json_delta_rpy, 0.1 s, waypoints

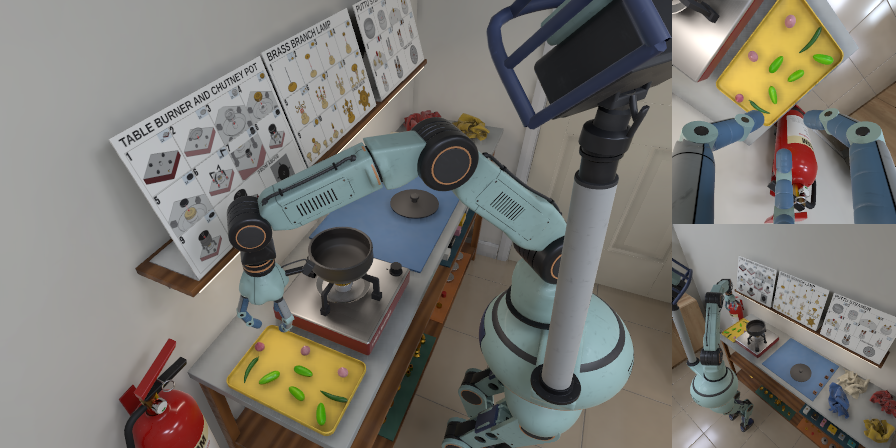R 454 376 1083, 0 -1 -100, -25 97 0, 46, tips 0 -31 147, 27 15 147, -27 16 147. Base. Camera 23 810 1791, 40 -67 -62, -88 -47 -7

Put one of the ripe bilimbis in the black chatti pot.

{"arm": {"position": {"x": -4.2, "y": 3.6, "z": -30.3}, "rotation": {"roll": 0.4, "pitch": -0.3, "yaw": 0.0}, "grip": 0.33, "thumb": {"thumb_x": 0.0, "thumb_y": -0.2, "thumb_z": 0.1}, "index": {"index_x": 0.3, "index_y": -0.3, "index_z": 0.2}, "middle": {"middle_x": -0.3, "middle_y": 0.3, "middle_z": 0.1}}, "base": {"forward": 0.0, "left": 0.9, "turn_left": 0.0}}
